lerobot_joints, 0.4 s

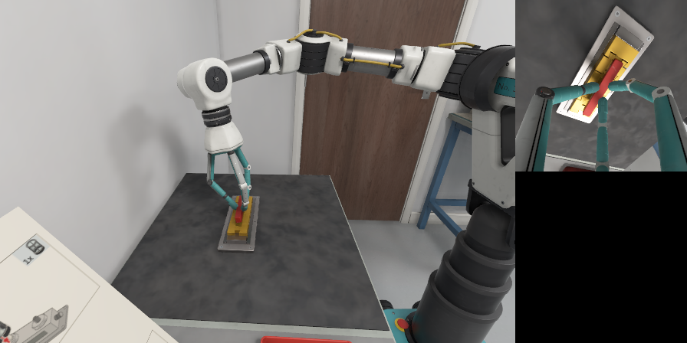R joints 105 21 -108 64 -67 87 42, 615 -44 54, -17 6 -98, -98 3 17, 17, tips 0 -10 201, 14 11 200, -14 11 200. Torso joints 288. Base. Camera 565 473 408, 1 -89 -46, -100 0 -2
{"j1.pos": 104.8, "j2.pos": 21.4, "j3.pos": -107.8, "j4.pos": 64.3, "j5.pos": -66.9, "j6.pos": 86.8, "j7.pos": 41.7, "grip.pos": 10, "thumb_x.pos": 0.0, "thumb_y.pos": -9.7, "thumb_z.pos": 201.0, "index_x.pos": 13.8, "index_y.pos": 10.8, "index_z.pos": 200.1, "middle_x.pos": -13.5, "middle_y.pos": 10.9, "middle_z.pos": 200.0, "t1.pos": 287.8, "forward.pos": 0.0, "left.pos": 0.0, "turn_left.pos": 0.0}

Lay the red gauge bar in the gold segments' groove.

{"j1.pos": 104.4, "j2.pos": 22.1, "j3.pos": -107.5, "j4.pos": 64.8, "j5.pos": -66.7, "j6.pos": 86.1, "j7.pos": 41.9, "grip.pos": 12, "thumb_x.pos": 0.0, "thumb_y.pos": 17.8, "thumb_z.pos": 189.8, "index_x.pos": 12.6, "index_y.pos": -9.8, "index_z.pos": 196.2, "middle_x.pos": -12.5, "middle_y.pos": -9.7, "middle_z.pos": 196.0, "t1.pos": 287.8, "forward.pos": 0.1, "left.pos": 0.0, "turn_left.pos": 0.0}
